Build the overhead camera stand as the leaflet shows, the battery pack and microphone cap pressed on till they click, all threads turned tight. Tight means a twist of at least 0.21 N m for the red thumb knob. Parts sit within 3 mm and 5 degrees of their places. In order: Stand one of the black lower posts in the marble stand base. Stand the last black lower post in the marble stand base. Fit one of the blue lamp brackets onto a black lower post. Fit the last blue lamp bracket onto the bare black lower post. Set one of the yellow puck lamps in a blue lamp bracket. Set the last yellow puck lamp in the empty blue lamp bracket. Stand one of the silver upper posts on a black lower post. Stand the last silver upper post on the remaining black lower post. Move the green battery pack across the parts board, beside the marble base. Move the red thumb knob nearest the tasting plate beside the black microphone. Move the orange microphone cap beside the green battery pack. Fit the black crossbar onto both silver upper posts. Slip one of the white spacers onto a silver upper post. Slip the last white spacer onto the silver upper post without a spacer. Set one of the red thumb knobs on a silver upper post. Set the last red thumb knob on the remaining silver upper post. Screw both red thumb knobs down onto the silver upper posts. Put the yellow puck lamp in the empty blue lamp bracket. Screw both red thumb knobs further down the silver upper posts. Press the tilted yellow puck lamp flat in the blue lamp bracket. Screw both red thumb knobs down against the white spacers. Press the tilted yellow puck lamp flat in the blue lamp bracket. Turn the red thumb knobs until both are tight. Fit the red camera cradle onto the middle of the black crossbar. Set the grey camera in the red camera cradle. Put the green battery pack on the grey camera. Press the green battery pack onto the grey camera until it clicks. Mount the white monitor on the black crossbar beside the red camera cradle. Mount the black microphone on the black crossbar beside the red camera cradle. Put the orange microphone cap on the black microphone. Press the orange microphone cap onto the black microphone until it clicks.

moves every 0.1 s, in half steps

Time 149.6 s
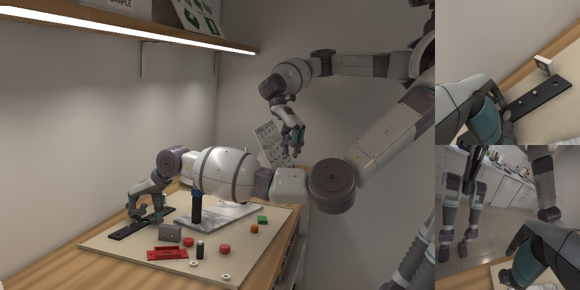C511 R569574615501600501544500410017t522532653i523584654m509554592e619493723 L445623555499600499589501455019t524470633i525416635m509446585e571571496

hold
Lm500500496
hold
L500500500
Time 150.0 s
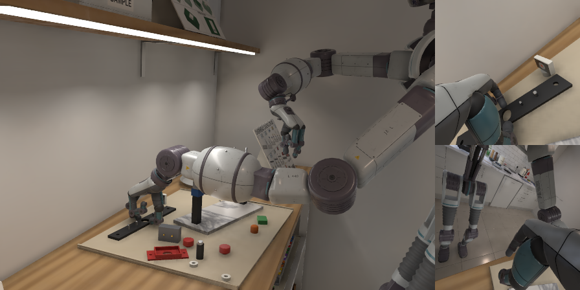C511 R569574615501600501544500410017t522532653i523584654m509554592e619493723 L445623555499600499589501455019t524470634i526416635m509446580e571571496

L500492500m500499498
L500478500
L498460500
L498450498
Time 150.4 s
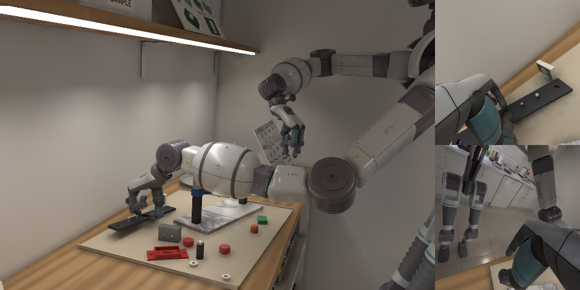C511 R569574615501600501544500410017t522532653i523584654m509554592e619493723 L444618555499600499589501455019t524470634i526416635m509445579e571571495

L500454500502500500500
L500466500
L500482500500500500500
hold
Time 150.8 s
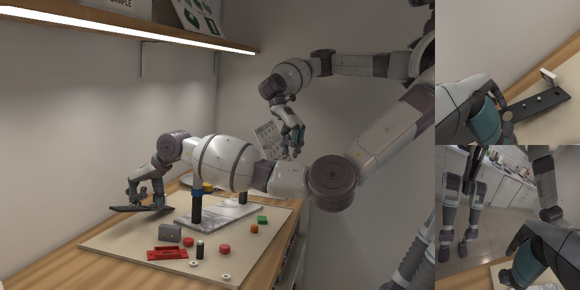C511 R569574615501600501544500410017t522532653i523584654m509554592e619493723 L444612555498600500589501455019t524470634i526416635m509445579e570569493

hold
hold
L497502493505500497500
L493506484509500494500
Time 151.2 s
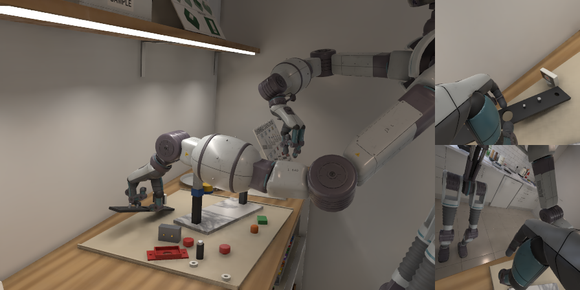C511 R569574616501600501544500410017t522532653i523584654m509554592e619493723 L444612554500600502589501455019t524470634i526416635m509445579e570569494

L485514471514500488500
L480518464519500485500
L479522460521500484500
L480526462521500484500
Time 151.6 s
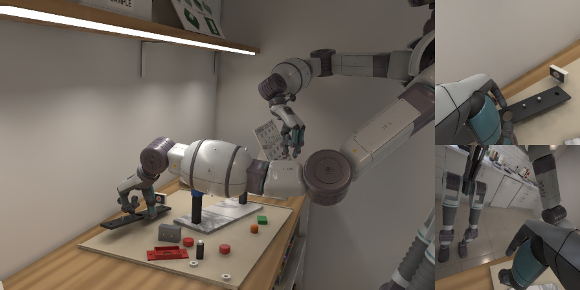C511 R569574615501600501544500410017t522532653i523584654m509554592e619493723 L440616547511598515589497455019t524470634i526416635m509445579e567566495

L485524471517500487500
L491522480510500492500
L496514491
hold
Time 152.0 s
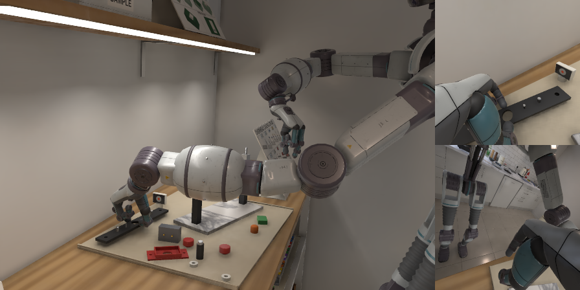C511 R569574615501600501544500410017t522532653i523584654m509554592e619493723 L439620544516596522589496454019t524470634i526416635m509445579e563563498

hold
hold
L500508500
L500514500
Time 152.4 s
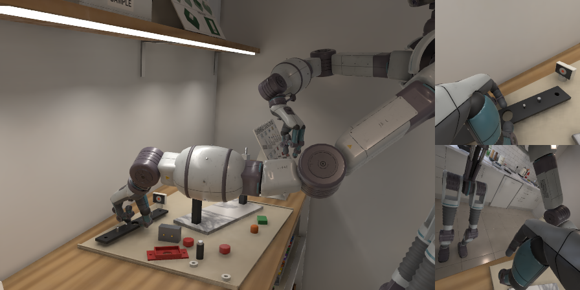C511 R569574615501600501544500410017t522532653i523584654m509554592e619493723 L439621544516596521589496454019t524470634i526416635m509445579e563563498

L500512500
hold
hold
hold
L500502500t501492497i501507498m500499500
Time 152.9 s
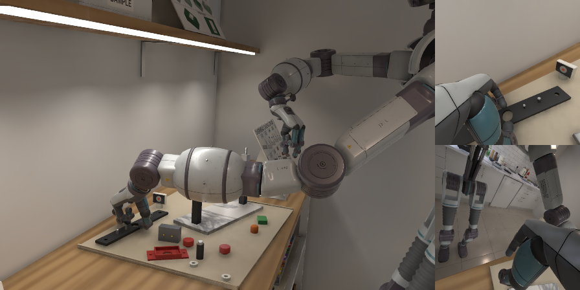C511 R569574615501600501544500410017t522532653i523584654m509554592e619493723 L439622544516596521589496454019t524470634i526416635m509445579e563563499

L500504500500500498500t500497499i500503499m500499500
L500504500t500501500i500499500m500501500
Lm500501500
Lt500502500
Li500498500
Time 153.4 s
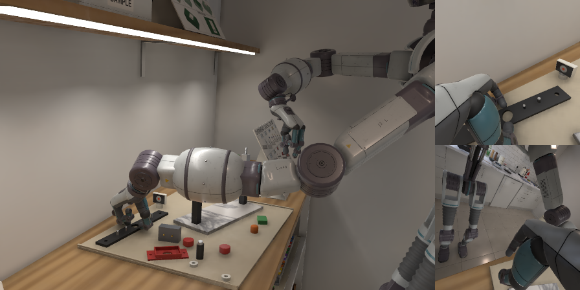C511 R569574616501600501544500410017t522532653i523584654m509554592e619493723 L439623544516596522589495454021t524471634i526415635m509445579e563563499

Lt500503500i499496500
L500498500t500506501i499493500m500500504
L500488500497500504500i499493501m500500507
L500476500495500507500t500503500m500501510
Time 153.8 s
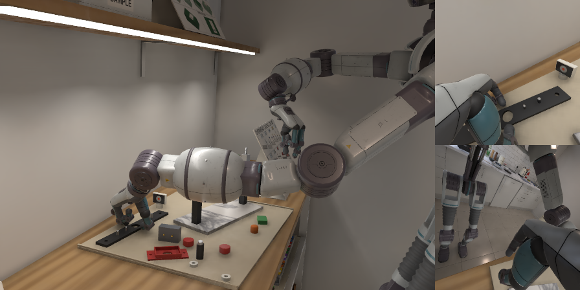C511 R569574615501600501544500410017t522532653i523584654m509554592e619493723 L439622544516597521589495455030t524477635i525408636m509445583e563563499

L502472500488500510500m499501509
L504474503481502515500m499500506
L504478503479502516500m500499503
L503480505479502516500m500499502
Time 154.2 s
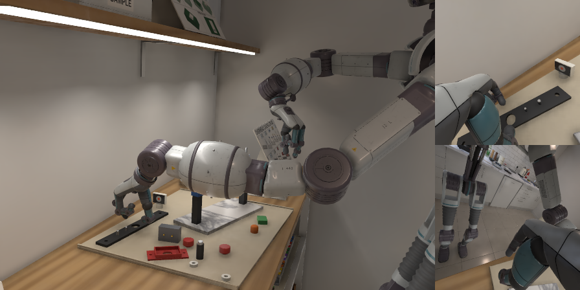C511 R569574615501600501544500410017t522532653i523584654m509554592e619493723 L439616544506599509589499454031t524477634i524406636m508446592e566565494

L504486503483500513500
L502492500488500510500
L500496500
hold
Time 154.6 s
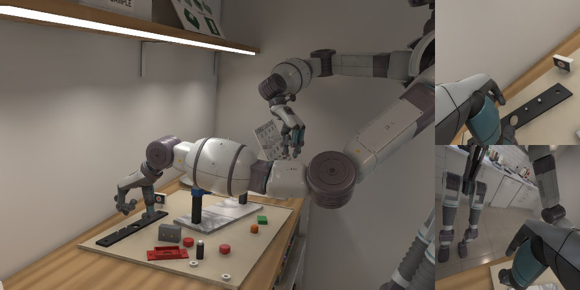C511 R569574615501600501544500410017t522532653i523584654m509554592e619493723 L439614544499600500589501454031t524477634i524406636m508445593e568566492

hold
L500510500
L500522500
L500532500
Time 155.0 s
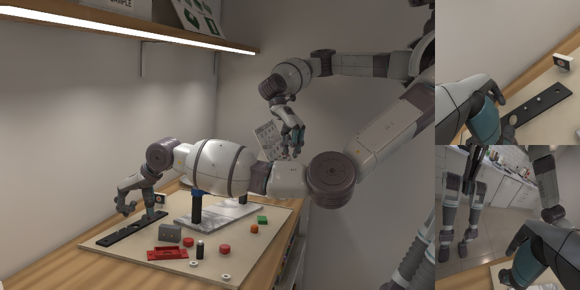C511 R569574615501600501544500410017t522532653i523584654m509554592e619493723 L439617544499600500589501454031t524477634i524406636m508445593e569567492

L500534498
L500532498
L500524500
L500512500
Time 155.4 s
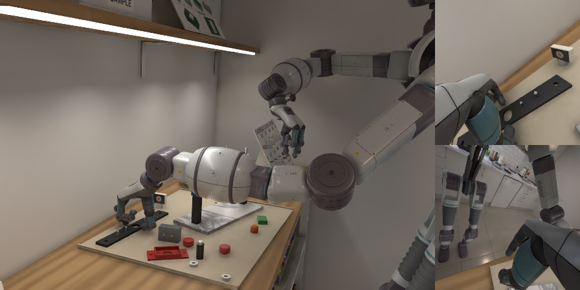C511 R569574615501600501544500410017t522532653i523584654m509554592e619493723 L439623544499600500589501454031t524477634i524407636m508445593e569568494

hold
L502504500
Lt500498499i500502499
Lt500495499i501506499
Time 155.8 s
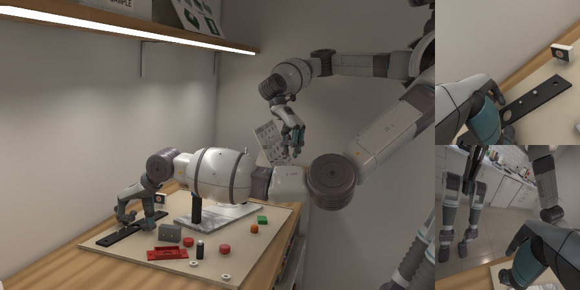C511 R569574615501600501544500410017t522532653i523584654m509554592e619493723 L439623544498600500589501454031t524477634i524406636m508445593e569568494

L500502500498500500500t500495499
Li501505500
Lt500498500i500505500
Lt500497500i500505500
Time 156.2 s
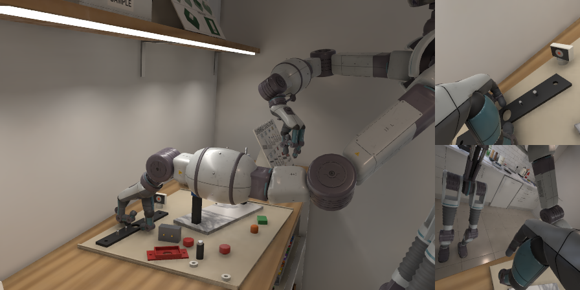C511 R569574615501600501544500410017t522532653i523584654m509554592e619493723 L439623544499600500589501454023t524472633i525413635m508445593e569568494

Lt500497500i500505500
Lt500501500i500501500
Lt500498499i500503499m500500499
L500502500t501493497i501507497m500501496
Lt501490497i502509496
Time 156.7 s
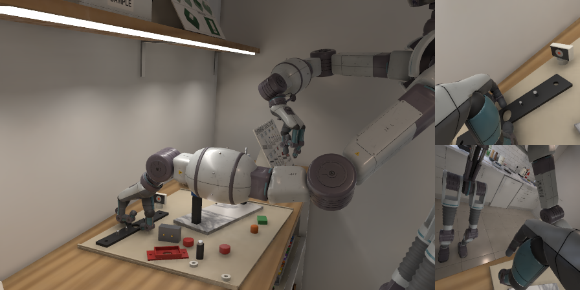C511 R569574615501600501544500410017t522532653i523584654m509554592e619493723 L439623544499600499589501454020t524470633i525415635m508446591e569568494

Lm500500496
Lt501490497i502511497m500500496
Lm500500496
Lm500500496
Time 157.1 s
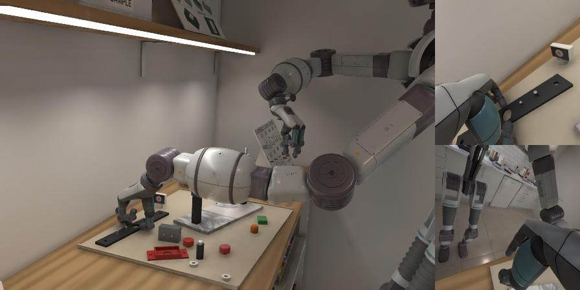C511 R569574615501600501544500410017t522532653i523584654m509554592e619493723 L439623544499600499589501454019t524470633i526416635m508446586e569568494

Lm500500496
hold
Lm501500496
L500500500
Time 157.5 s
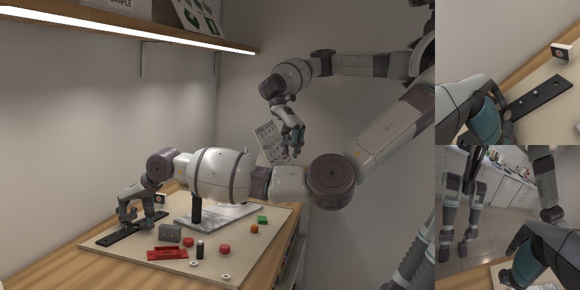C511 R569574615501600501544500410017t522532653i523584654m509554592e619493723 L439623544499600499589501454019t524470633i526416635m509446581e569568494

L500492500
L500478500m500498499
L498460500
L498450500
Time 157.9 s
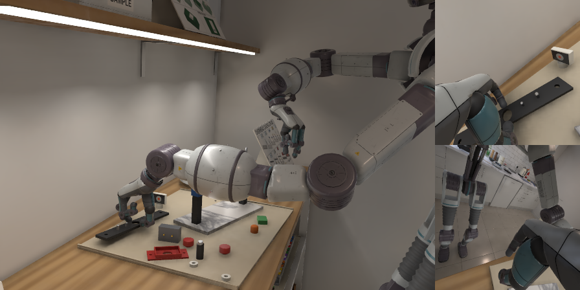C511 R569574615501600501544500410017t522532653i523584654m509554592e619493723 L439619544499600499589501454020t524470634i526416636m509444579e569567493

L500454500
L500466500
L500482500
hold
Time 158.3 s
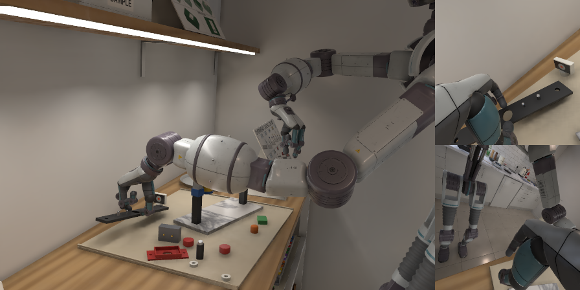C511 R569574615501600501544500410017t522532653i523584654m509554592e619493723 L439612544498600499589501454020t524470634i526416636m509444579e568566491

L500500500
hold
hold
hold
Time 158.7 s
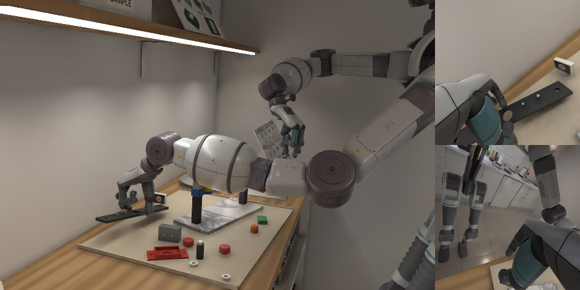C511 R569574615501600501544500410017t522532653i523584654m509554592e619493723 L439612544499600499589501454020t524470634i526416636m509444579e568566491

L500484500
L500464500e494486487
L500436500
L500418500
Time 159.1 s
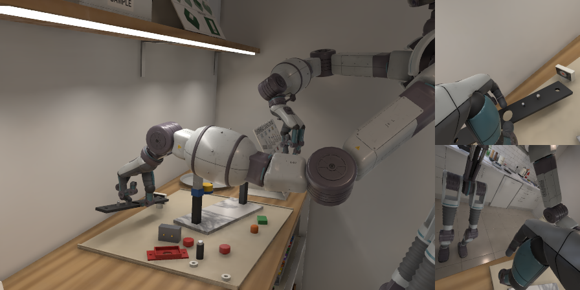C511 R569574615501600501544500410017t522532653i523584654m509554592e619493723 L439602544498600499589501454020t524470634i526416636m509444579e567563489

L500402500
L504394503
L518392511502502498500
L535398519502504498500
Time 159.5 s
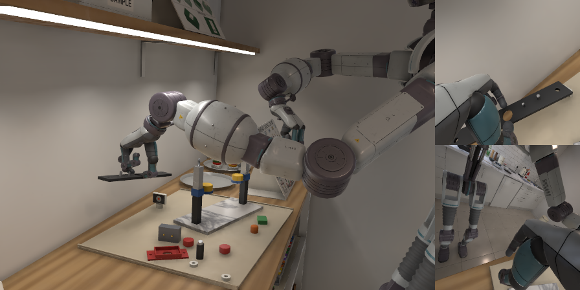C511 R569574616501600501544500410017t522532653i523584654m509554592e619493723 L442581545498600500588501453020t524470634i526416636m509444579e564558486

L556414528503504496500
L574430538503506494500
L589452545505506495500
L595466548505508495500
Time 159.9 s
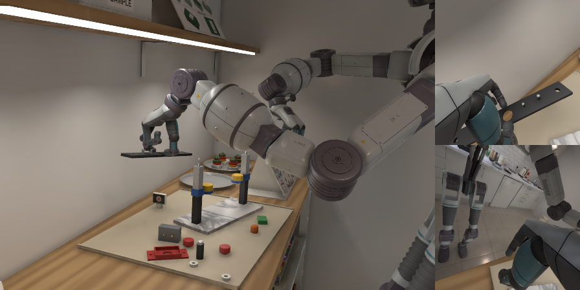C511 R569574615501600501544500410017t522532653i523584654m509554592e619493723 L458567554500600503586501450020t525470634i526416636m509444579e566558482

L599480550505508493500
L600486553506508491500
L600492553506508491500
L600496553505508493500
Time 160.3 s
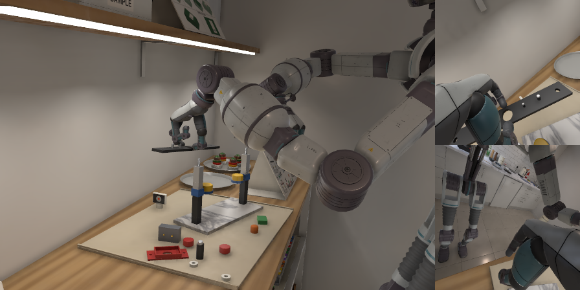C511 R569574615501600501544500410017t522532653i523584654m509554592e619493723 L479564565505600506583499445020t525470634i526416636m509444579e572563479

L599496550507508493500
L597498550507508493500
L587500546505506493500
L576504540503506494500
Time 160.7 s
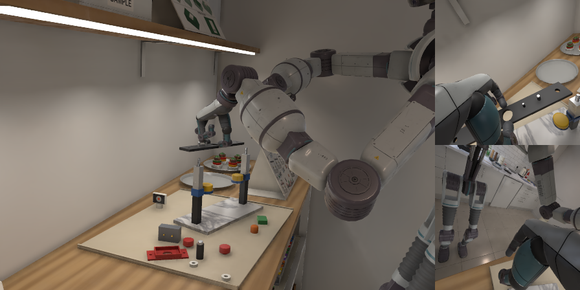C511 R569574615501600501544500410017t522532653i523584654m509554592e619493723 L499564575508599509581499441020t525470634i526416636m509444579e577568478

L557512531503506494500
L537516521
L517512509
hold
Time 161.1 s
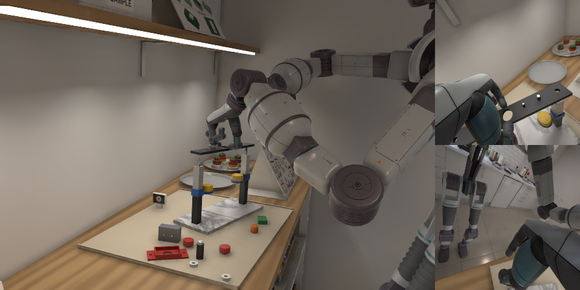C511 R569574615501600501544500410017t522532653i523584654m509554592e619493723 L506566578510599510579498439020t525470634i526416636m509444579e579571478

hold
L500498500502500498500
L500498500503500496500
L498500500503500496500
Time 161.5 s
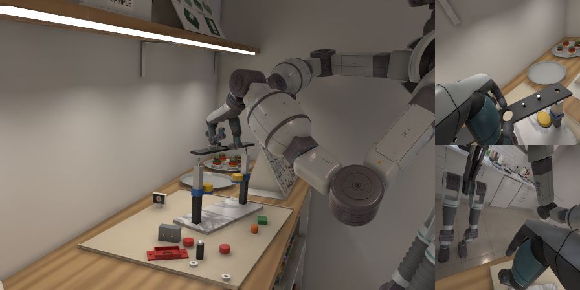C511 R569574615501600501544500410017t522532653i523584654m509554592e619493723 L506566578512599511579498439020t525470634i526416636m509444579e579571478

L498500500505500497500
hold
hold
L500502498
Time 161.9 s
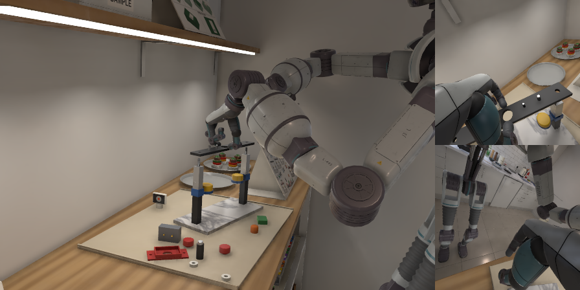C511 R569574615501600501544500410017t522532653i523584654m509554592e619493723 L505566578513598513579498439020t525470634i526416636m509444579e580572478

L500506500
L500510500
L500512500
L500510498
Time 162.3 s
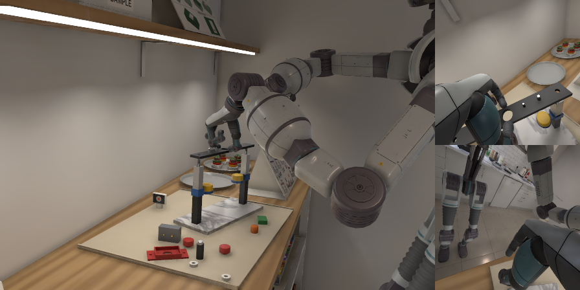C511 R569574615501600501544500410017t522532653i523584654m509554592e619493723 L505569578513598513579498439020t525470634i526416636m509444579e581572478

L500506500
L500506500
L500508500
L500508500
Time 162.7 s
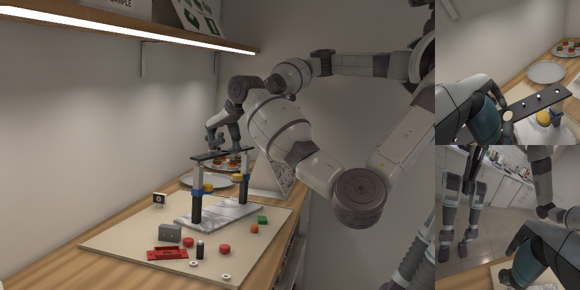C511 R569574615501600501544500410017t522532653i523584654m509554592e619493723 L505570578513598513579498439020t525470634i526416636m509444579e581573478

L500502500
hold
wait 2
L500508500
L500516500
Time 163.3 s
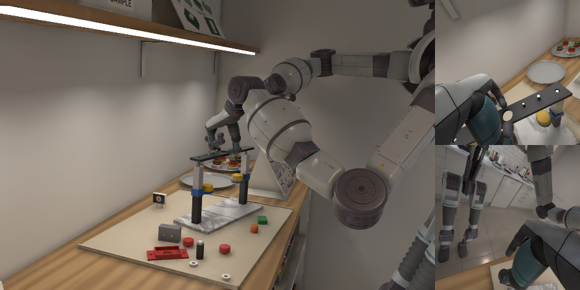C511 R569574615501600501544500410017t522532653i523584654m509554592e619493723 L505571578512598513579498439020t525470634i526416636m509444579e582573478

L500522500
L500518500
L502512500
hold
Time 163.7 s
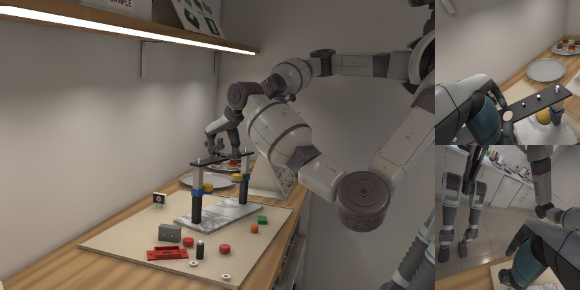C511 R569574615501600501544500410017t522532653i523584654m509554592e619493723 L505575578513598513579498439020t525470634i526416636m509444579e584574477

hold
hold
L500502500t501495498i501505498
Lt500499500i500501500
L500502500t500501500i500499500
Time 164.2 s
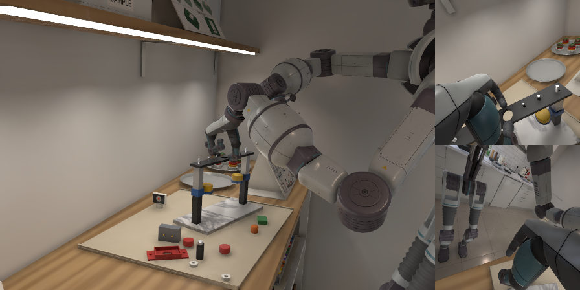C511 R569574615501600501544500410017t522532653i523584654m509554592e619493723 L505575578513598513579498439020t525470634i526416636m509444579e584575477

hold
Lt500502500i500498500
Lt500502500
Lt500506501i499495500m500500501
L500498500t499507503i498493501m500501506
L498484498t499504501m500502509
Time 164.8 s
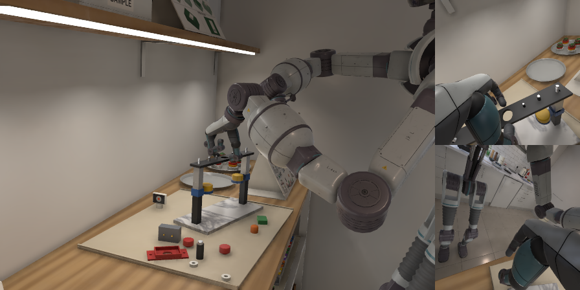C511 R569574615501600501544500410017t522532653i523584654m509554592e619493723 L505575578513598513579498439029t524476635i525410636m509444581e584575477

L497470491m499502509
L494460468500496500500i500499500m499500507
L488462441498490502500t500498498i500501498m500500505
L481474415495486503500t501495498i501504498
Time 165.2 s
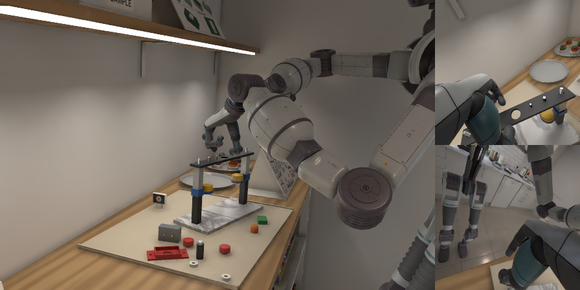C511 R569574616501600501544500410017t522532653i523584654m509554592e619493723 L504568572511598513581498442030t524477635i524407636m508446591e583571473

L478488398493484503500i501505499
L479498393493484503500i500505500
L477502392493484503500t500498500i501505500
L477506394493484503500t500496500
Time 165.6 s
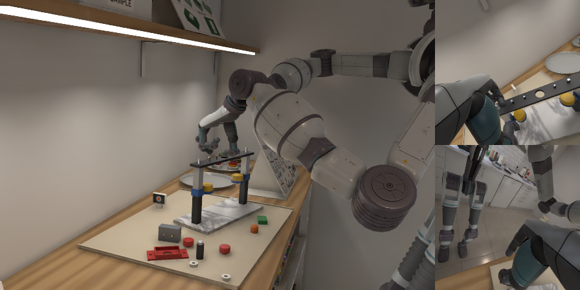C511 R569574615501600501544500410017t522532653i523584654m509554592e619493723 L499567550508599510588498452023t524472633i525413635m509446593e589566460

L478506394493484503500i500502500
L478506394493484505500t500500499
L477506392493484505500t500498499i500504499m500500498
L477506392493484503500t500499500i500500501m499500500
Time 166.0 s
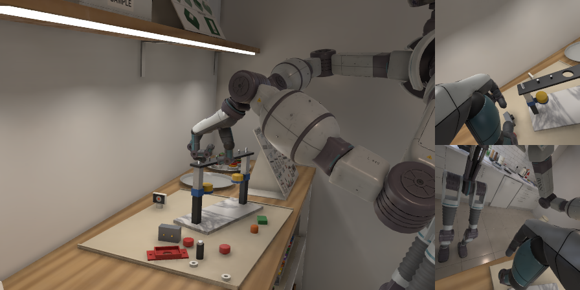C511 R569574615501600501544500410017t522532653i523584654m509554592e619493723 L494568527504600507593499462019t524470633i526416635m509446592e597561448

L477508392493482503500t500498500i500502500
L478514394493482505500i500498500m500500501
L478524398493484505500
L482546409493486503500
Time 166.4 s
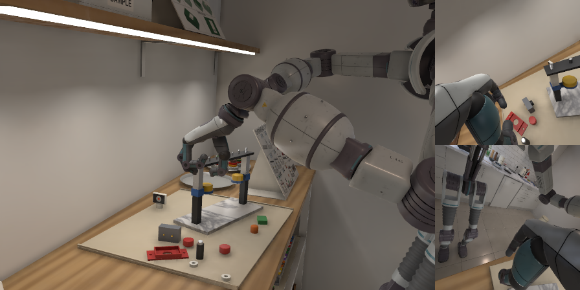C511 R569574615501600501544500410017t522532653i523584654m509554592e619493723 L489571505501600503597500474017t525468633i526416635m508446592e605557439

L486568422495488503500e541516489
L488588441495492503500
L491600458496494501500
L494606475498496502500
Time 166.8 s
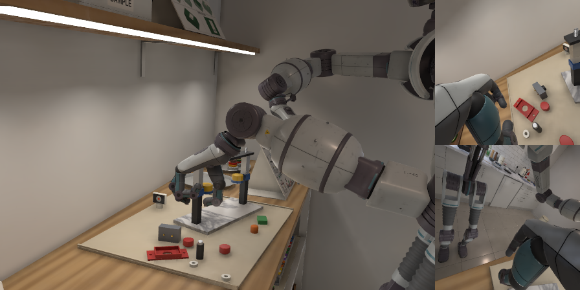C511 R569574615501600501544500410017t522532653i523584654m509554592e619493723 L486588491500600500598500481017t524468633i526415635m509446592e613561438

L498608487498496502500
L501602494
L500588498
L500566502
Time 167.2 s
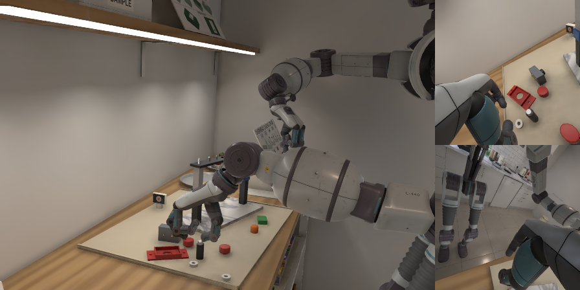C511 R569574615501600501544500410017t522532653i523584654m509554592e619493723 L486609489499600500598501482017t524468633i526415635m509446592e617568441

L500544502
L500522500
hold
hold
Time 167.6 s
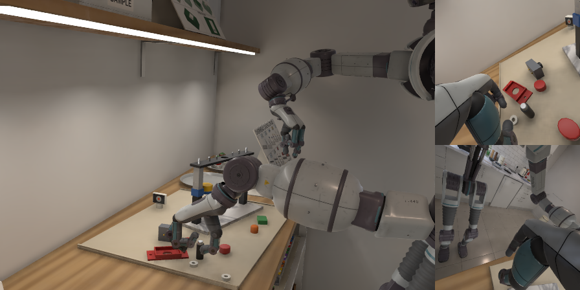C511 R569574615501600501544500410017t522532653i523584654m509554592e619493723 L486615489499600499598501482017t524468633i526415635m509446592e618570443

hold
L500510502
L500522502
L502532502
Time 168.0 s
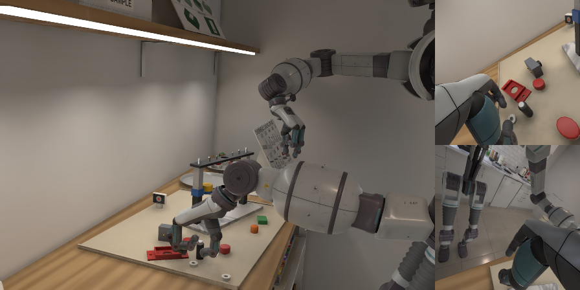C511 R569574615501600501544500410017t522532653i523584654m509554592e619493723 L486617489499600499598501482017t524468633i526415635m509446592e619571443

L502534500
L502532500
L500524500
L500512500
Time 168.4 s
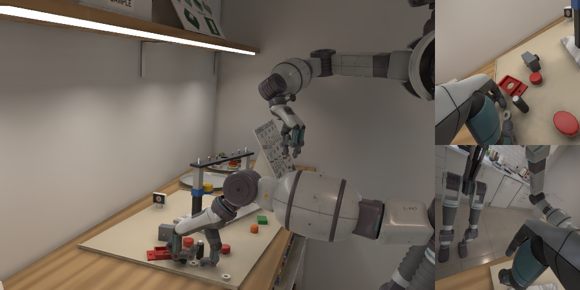C511 R569574615501600501544500410017t522532653i523584654m509554592e619493723 L486623489499600500598501482017t524468633i526415635m509446592e620573445

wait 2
Lt500499500i500501500
Lt499496501i500504501
hold
Lt500496500i501505500
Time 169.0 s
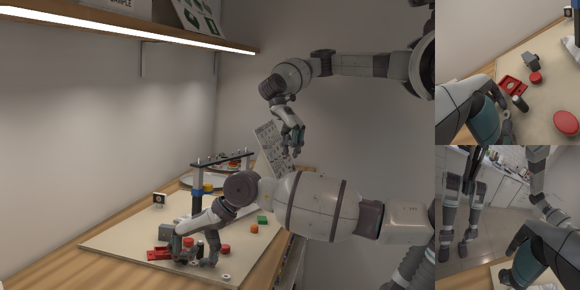C511 R569574615501600501544500410017t522532653i523584654m509554592e619493723 L486623489499600499598501482013t524465633i526418636m509446592e620573445

Li501505500
Li500505500
Lt500499500i500505500
Lt500498500i501505500
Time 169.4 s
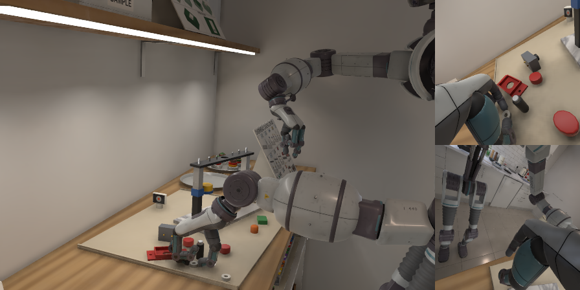C511 R569574615501600501544500410017t522532653i523584654m509554592e619493723 L486623489499600499598501482008t524463633i526424636m509446592e620573445

Lt500501500i500501499
Lt500499499i500502498m500500498
L500500500i500502498m500501496
L500488500t501496499i501503499
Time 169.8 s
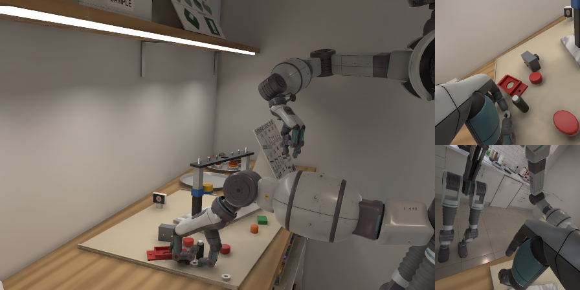C511 R569574615501600501544500410017t522532653i523584654m509554592e619493723 L486623489499600499598501482007t524463633i527425635m509446590e620573445

L500474500m500500496
L498464500m500500496
L500464500m500500496
L500478500t500498499i500502500m500500497
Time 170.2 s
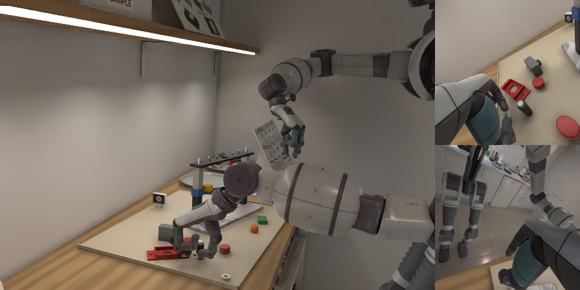C511 R569574615501600501544500410017t522532653i523584654m509554592e619493723 L486617489499600499598501482005t524462633i527426635m509447585e619571443

Lm500499498
Lm500499500
hold
L500496500
